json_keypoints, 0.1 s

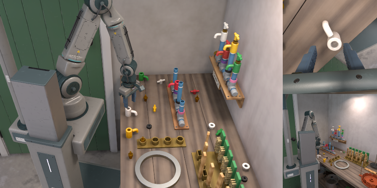R 244 -240 845, 1 -1 -100, -90 45 -1, 49. Base. Camera -893 -564 1898, 75 17 -64, 23 -97 1
{"arm": {"points": [243.3, -239.0, 964.8, 275.0, -255.1, 845.1, 212.8, -224.1, 844.6]}, "base": [0.0, 0.0, 0.000]}

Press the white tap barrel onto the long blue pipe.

{"arm": {"points": [238.1, -231.8, 958.8, 269.5, -247.8, 838.9, 207.7, -216.0, 838.6]}}
